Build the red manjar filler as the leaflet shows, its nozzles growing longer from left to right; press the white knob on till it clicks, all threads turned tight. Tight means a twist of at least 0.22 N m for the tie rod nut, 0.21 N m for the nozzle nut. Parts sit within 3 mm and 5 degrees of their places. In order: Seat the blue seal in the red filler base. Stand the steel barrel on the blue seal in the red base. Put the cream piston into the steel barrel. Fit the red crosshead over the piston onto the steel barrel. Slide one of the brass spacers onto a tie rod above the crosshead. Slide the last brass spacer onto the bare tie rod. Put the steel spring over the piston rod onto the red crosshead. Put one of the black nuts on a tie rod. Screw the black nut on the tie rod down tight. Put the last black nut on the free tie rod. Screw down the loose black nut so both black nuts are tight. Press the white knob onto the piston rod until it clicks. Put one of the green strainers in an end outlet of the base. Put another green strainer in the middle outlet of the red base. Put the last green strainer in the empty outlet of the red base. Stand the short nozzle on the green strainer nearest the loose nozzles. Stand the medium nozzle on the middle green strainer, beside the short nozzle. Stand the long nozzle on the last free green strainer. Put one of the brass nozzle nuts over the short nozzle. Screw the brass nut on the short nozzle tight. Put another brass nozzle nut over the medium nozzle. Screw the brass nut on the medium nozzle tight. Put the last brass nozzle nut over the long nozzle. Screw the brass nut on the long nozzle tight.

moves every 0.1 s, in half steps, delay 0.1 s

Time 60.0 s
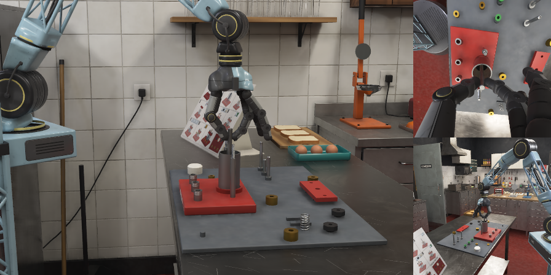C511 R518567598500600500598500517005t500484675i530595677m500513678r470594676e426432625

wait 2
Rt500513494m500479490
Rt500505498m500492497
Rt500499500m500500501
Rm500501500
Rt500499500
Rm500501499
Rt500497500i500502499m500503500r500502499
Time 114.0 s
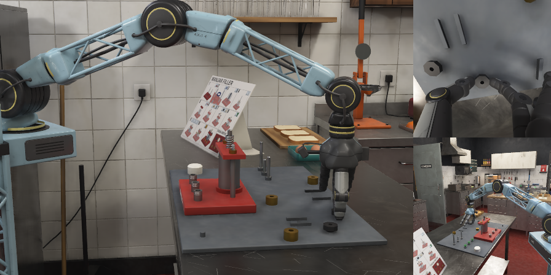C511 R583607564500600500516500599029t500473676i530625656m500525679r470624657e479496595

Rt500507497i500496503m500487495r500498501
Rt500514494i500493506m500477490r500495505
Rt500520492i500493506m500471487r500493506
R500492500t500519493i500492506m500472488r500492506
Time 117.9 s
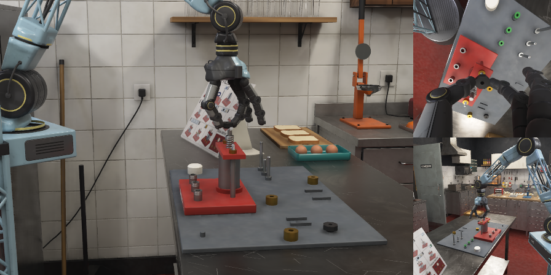C511 R516562614500600500587500550025t500475675i530594676m500523677r470596676e420429629

R500528500
R498520501
R498516501
R500514500
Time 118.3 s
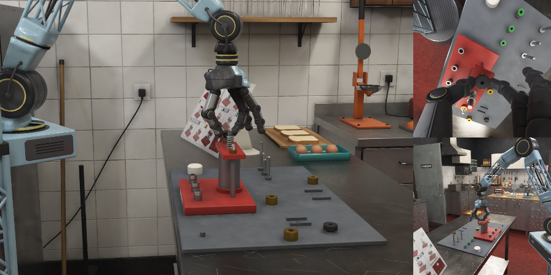C511 R516568613500600500587500550025t500475675i530594676m500523677r470596676e423430628

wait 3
Rt500509497m500485495
Rt500499500m500499500
Rm500501500
hold
Rt500499500m500501500
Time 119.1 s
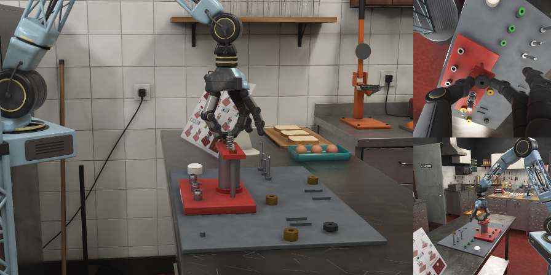C511 R516569613500600500587500550028t500473675i530594676m500525677r470596676e424431628

hold
Rt500495500i500502499m500504500r500502499
Rt500490500i500515492m500510500r500515492
Rt500487500i500517491m500513500r500520488
Rt500490500i500517490m500509500r500520488
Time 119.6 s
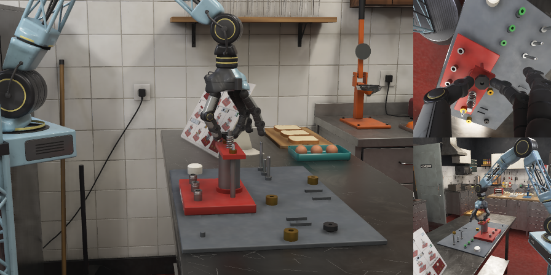C511 R516569613500600500587500550036t500469675i530598675m500529678r470599674e424431628

Rt500495500i500516489r500514490
Ri500513490r500510492
Ri500510492r500505495
Rr500503497
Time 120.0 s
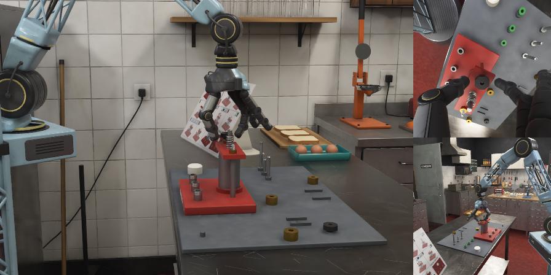C511 R516569613500600500587500550054t500460676i530620661m500538678r470619662e424431628

R513500494497500503500i500504496
R534504482494500508500i500502498r500506495
R554508484494500513500
R564510495493500515500i500503497r500507494
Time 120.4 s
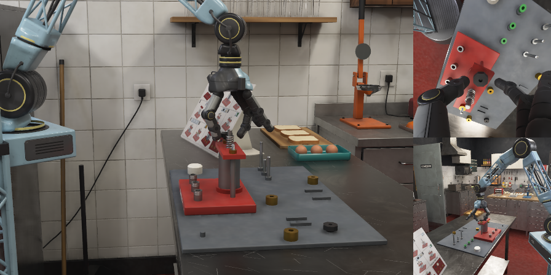C511 R519569612498600498587503550054t500460676i530623659m500538678r470618663e428433629

R559506518492500513500
R545506539491500511500
R517504530493500509500
R483504500
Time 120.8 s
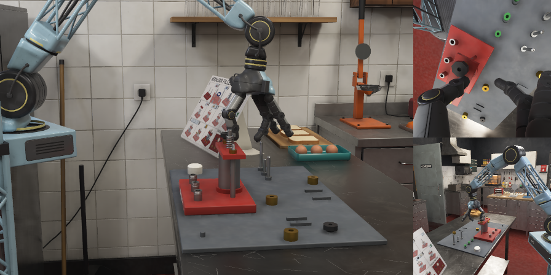C511 R531571614487599493586515549054t500460676i530622659m500538678r470625657e442441632

R457500481
R445500487t500496501
R449500511500500500500t500494502
R453502535t500494501
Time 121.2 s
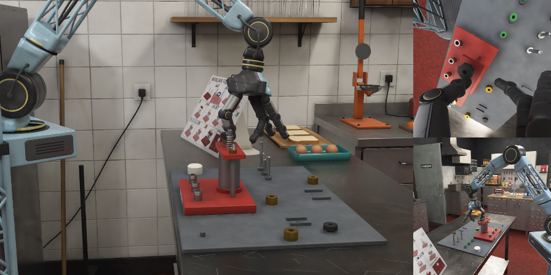C511 R526571612485599491585517550051t500464675i530622659m500538678r470625657e439439632

R472500548t500498501
R494500551t500501500
R515500543t500503500
R533500533t500505499
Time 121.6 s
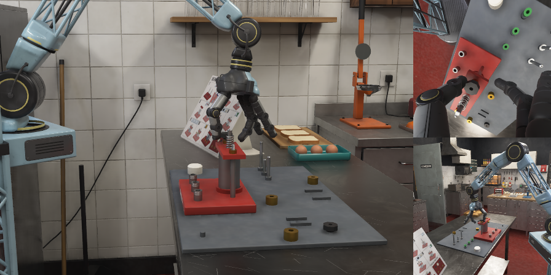C511 R519571620485598491585518550060t500454677i530622659m500538678r470625657e435437635

R543500515t500507499
R551500493t500509499
R546500469t500509498
R532500447t500505499
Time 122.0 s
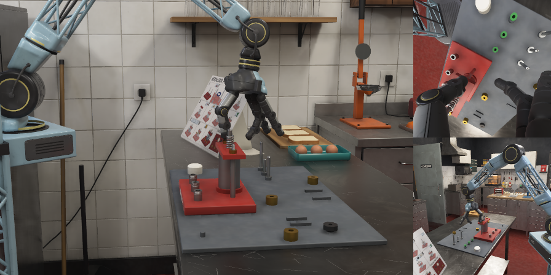C511 R527571626485598491586518548056t500458676i530622659m500538678r470625657e440440637

R506500445
R484500453t500497501
R467502465t500495501
R452502483t500492501
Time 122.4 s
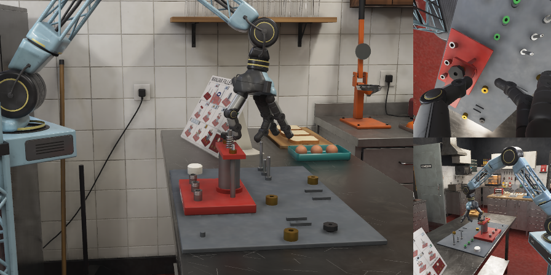C511 R530571615485598491585518549047t500468674i530622659m500538678r470625657e442442633

R447500506t500490502
R449500530t500489502
R466500550t500492501
R489502553t500498500
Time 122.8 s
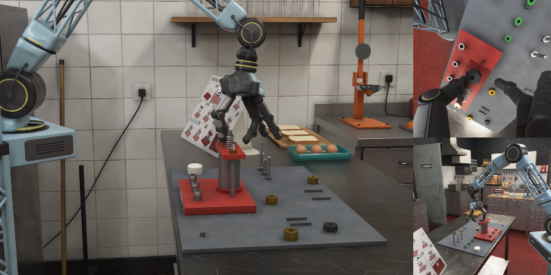C511 R521571614485598491585517550057t500458676i530622659m500538678r470625657e436438633

R511502545t500501500
R529500536t500504500
R541500520t500506500
R550500498t500508499
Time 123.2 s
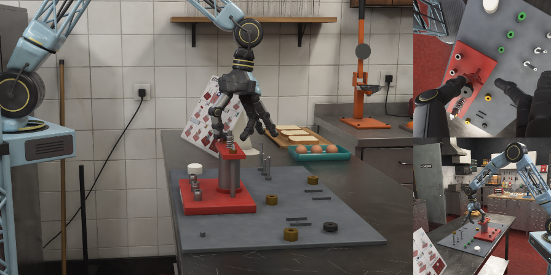C511 R522571624485598491585518549062t500452677i530622659m500538678r470625657e437438637

R548500473t500510499
R535500448t500507499
R509502442
R487500450t500498500
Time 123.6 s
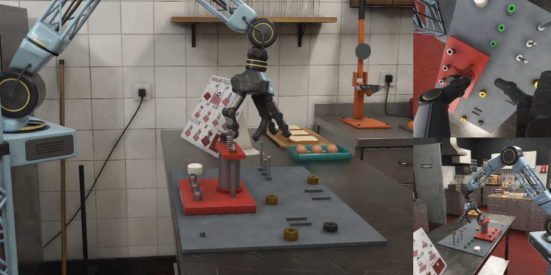C511 R531571621484598491586518548050t500464675i530622659m500538678r470625657e443442636

R469502464t500495501
R454502478t500492501
R448502501t500489502
R447500525t500488502
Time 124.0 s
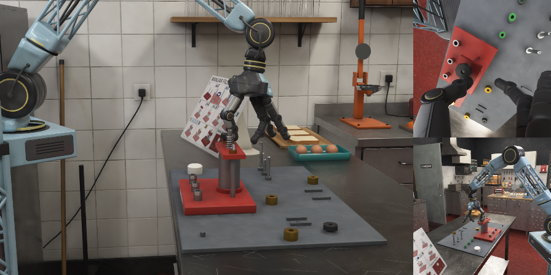C511 R527572612485598491585518550046t500468674i530622659m500538678r470625657e440440633

R461500547t500490502
R485500554
R507502546t500500501
R526500538t500503500
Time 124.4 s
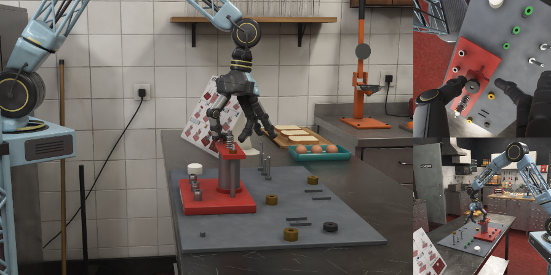C511 R519572619485598491585517550061t500453677i530622659m500538678r470625657e435437635

R539500520t500505499
R549500502t500508499
R547500477t500510498
R539502453t500508498
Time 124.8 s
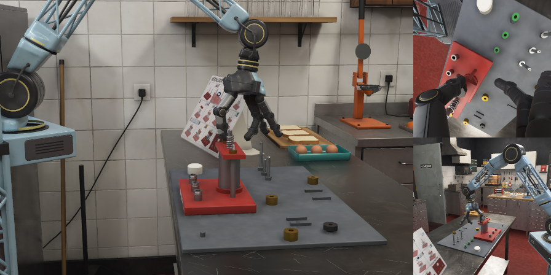C511 R526572626485598491586518548060t500454677i530622659m500538678r470625657e440440637

R515502440t500503499
R490500446t500499500
R470500462t500496501
R455502475t500493502
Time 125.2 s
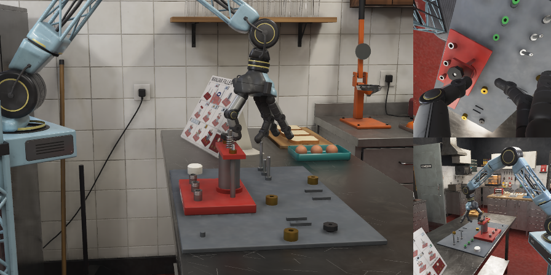C511 R530572616485598491585518549048t500467674i530622659m500538678r470625657e443442634

R449502499t500489503
R448502520t500488503
R456502545t500488502
R480500553
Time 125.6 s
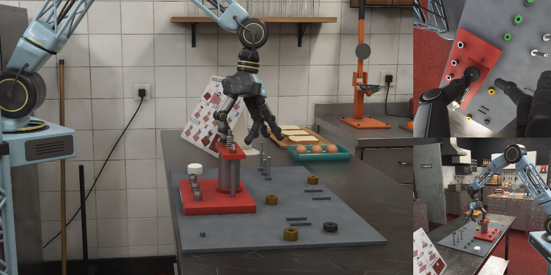C511 R522572613485598491585518550055t500459676i530622659m500538678r470625657e437438633

R504502547t500499500
R523502541t500503500
R538500525t500506500
R548500505t500508499
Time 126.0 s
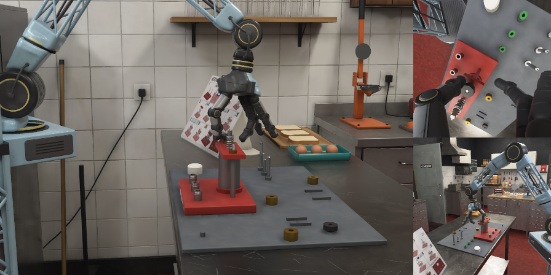C511 R521572623485598491585518549063t500451677i530622659m500538678r470625657e437438637

R547500482t500510499
R540500457t500509499
R520502440t500504499
R497502442t500499500
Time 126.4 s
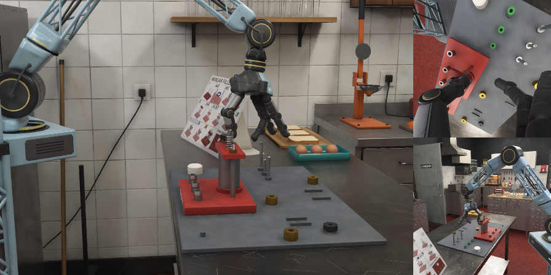C511 R530572623485598491586518548051t500463675i530622659m500538678r470625657e443442636

R475502458t500496500
R457502473t500493501
R449500494t500491502
R446500516t500488502
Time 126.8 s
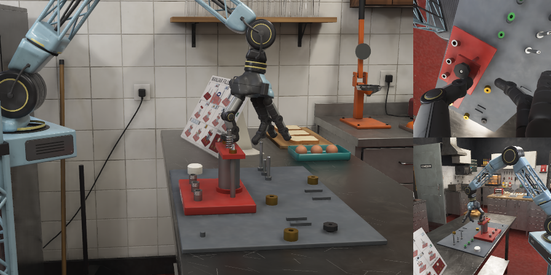C511 R527572613485598491585518549046t500469674i530622659m500538678r470625657e441441633

R446500527503502497500t500485503
R454496531507504491500t500485502
R469490513509504484500
R485488486512502479500t500499500
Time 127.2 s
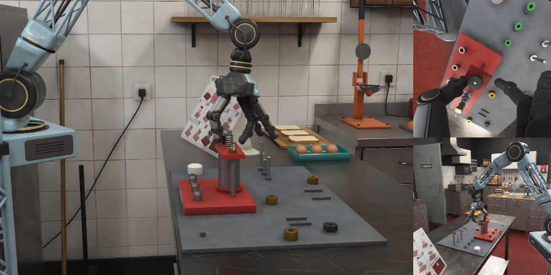C511 R518572616488599493585514550058t500457676i530622659m500538678r470625657e433436633

R490490482511502482500t500504500
R492492490507500489500t500505500
R496500495t500505500
hold
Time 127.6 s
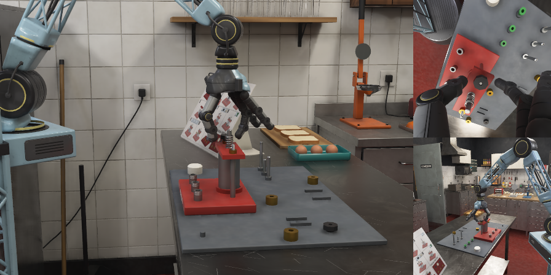C511 R516570614500600500586500550058t500457676i530622659m500538678r470625657e425431629

hold
hold
hold
R500498500500484500500t500504500i500502498m500497501
